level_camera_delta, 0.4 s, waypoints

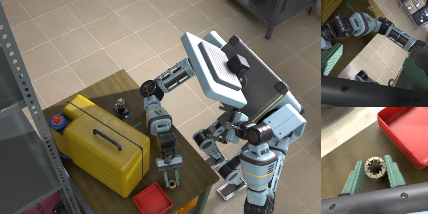R 111 1603 715, 16 68 -71, -98 1 -21, 36. L 267 1254 821, -60 55 58, 40 -42 81, 110. Base. Camera 1630, 3 82 58, 100 -4 0

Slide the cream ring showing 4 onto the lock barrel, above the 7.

R480464545501528500494 L500500500 B500500500
